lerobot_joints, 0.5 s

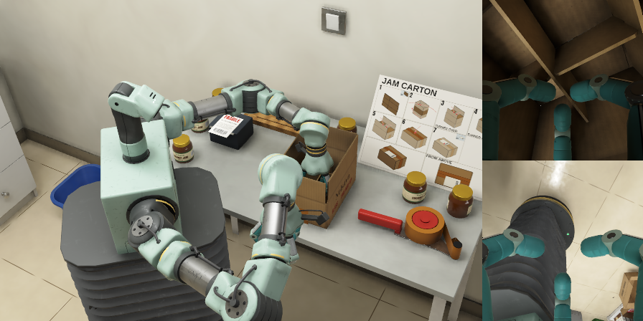R joints 114 62 -75 124 -118 147 -30, 331 -299 301, 0 0 -100, -76 -64 0, 40, tips 0 -28 133, 24 14 133, -25 14 133. L joints 80 27 -79 94 -135 113 80, 529 100 72, 4 -8 -100, 62 78 -4, 17, tips 0 17 133, 14 -8 133, -14 -8 133. Torso joints 305. Base. Camera 153 -1205 1380, 8 75 -65, 98 -17 -7
{"right_j1.pos": 114.5, "right_j2.pos": 61.8, "right_j3.pos": -74.8, "right_j4.pos": 123.9, "right_j5.pos": -117.7, "right_j6.pos": 147.5, "right_j7.pos": -29.6, "right_grip.pos": 28, "right_thumb_x.pos": 0.0, "right_thumb_y.pos": -27.9, "right_thumb_z.pos": 132.7, "right_index_x.pos": 24.3, "right_index_y.pos": 13.8, "right_index_z.pos": 132.9, "right_middle_x.pos": -24.6, "right_middle_y.pos": 14.3, "right_middle_z.pos": 132.7, "left_j1.pos": 80.4, "left_j2.pos": 27.4, "left_j3.pos": -78.8, "left_j4.pos": 94.4, "left_j5.pos": -135.3, "left_j6.pos": 112.6, "left_j7.pos": 80.3, "left_grip.pos": 12, "left_thumb_x.pos": 0.0, "left_thumb_y.pos": 17.1, "left_thumb_z.pos": 132.5, "left_index_x.pos": 14.2, "left_index_y.pos": -8.0, "left_index_z.pos": 132.8, "left_middle_x.pos": -14.3, "left_middle_y.pos": -8.4, "left_middle_z.pos": 132.7, "t1.pos": 304.6, "forward.pos": 0.0, "left.pos": 0.0, "turn_left.pos": 0.0}

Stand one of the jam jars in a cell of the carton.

{"right_j1.pos": 114.5, "right_j2.pos": 61.8, "right_j3.pos": -74.8, "right_j4.pos": 124.0, "right_j5.pos": -117.7, "right_j6.pos": 147.5, "right_j7.pos": -29.6, "right_grip.pos": 28, "right_thumb_x.pos": 0.0, "right_thumb_y.pos": -28.0, "right_thumb_z.pos": 133.5, "right_index_x.pos": 24.5, "right_index_y.pos": 13.8, "right_index_z.pos": 132.8, "right_middle_x.pos": -24.1, "right_middle_y.pos": 13.9, "right_middle_z.pos": 132.6, "left_j1.pos": 91.2, "left_j2.pos": 29.0, "left_j3.pos": -76.3, "left_j4.pos": 95.7, "left_j5.pos": -130.6, "left_j6.pos": 122.7, "left_j7.pos": 76.0, "left_grip.pos": 12, "left_thumb_x.pos": 0.0, "left_thumb_y.pos": 17.0, "left_thumb_z.pos": 132.5, "left_index_x.pos": 14.5, "left_index_y.pos": -8.1, "left_index_z.pos": 132.9, "left_middle_x.pos": -14.5, "left_middle_y.pos": -8.4, "left_middle_z.pos": 132.7, "t1.pos": 304.6, "forward.pos": 0.0, "left.pos": 0.1, "turn_left.pos": 0.0}
